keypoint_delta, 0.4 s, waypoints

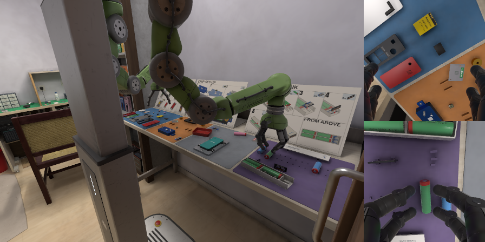R 350 359 623, 0 100 -1, -65 0 76, 24, tips 18 -20 147, 18 20 147, -18 20 147, -18 -20 147. L -177 272 1160, 0 100 0, 99 0 15, 126, tips 18 74 147, 18 -74 147, -18 -74 147, -18 74 147. Base. Camera 409, -2 34 94, 100 6 0

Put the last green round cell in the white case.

R506528508505501499497501503t500500500i500500500m500500500r500500500 L500500500 B500500500
